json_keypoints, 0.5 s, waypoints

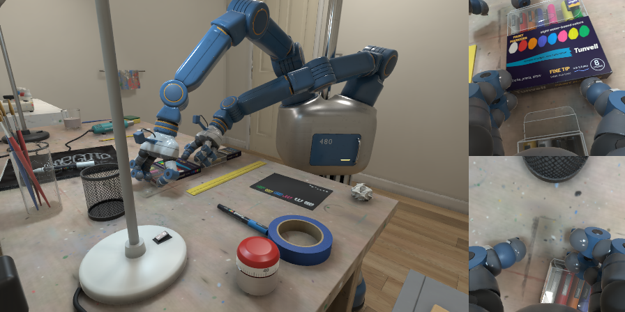R 509 -596 34, 38 -24 -90, -53 -85 0, 40, tips 0 -32 108, 15 30 109, -15 30 109. L 334 -515 33, 58 -55 -60, -76 -64 -14, 70, tips 0 47 116, 15 -45 118, -15 -46 117. Camera 1102 -403 304, -94 2 -33, 2 100 2
{"right": {"points": [463.8, -568.0, 141.4, 524.8, -571.1, 33.9, 492.9, -621.5, 33.8], "thumb": [0.0, -31.9, 107.7], "index": [15.2, 30.4, 109.1], "middle": [-14.7, 30.4, 109.3]}, "left": {"points": [264.9, -448.0, 104.6, 300.2, -543.1, 26.4, 368.0, -486.0, 38.8], "thumb": [0.0, 46.8, 115.8], "index": [15.2, -45.0, 117.5], "middle": [-15.0, -45.6, 117.4]}}

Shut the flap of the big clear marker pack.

{"right": {"points": [462.0, -568.0, 141.4, 523.2, -570.6, 33.9, 490.9, -621.8, 33.8], "thumb": [0.0, -31.8, 107.6], "index": [15.2, 30.6, 109.0], "middle": [-15.4, 30.0, 109.3]}, "left": {"points": [265.1, -447.5, 104.4, 300.0, -542.8, 26.0, 368.4, -485.3, 38.6], "thumb": [0.0, 46.9, 115.7], "index": [15.2, -45.4, 117.1], "middle": [-15.2, -45.4, 117.1]}}
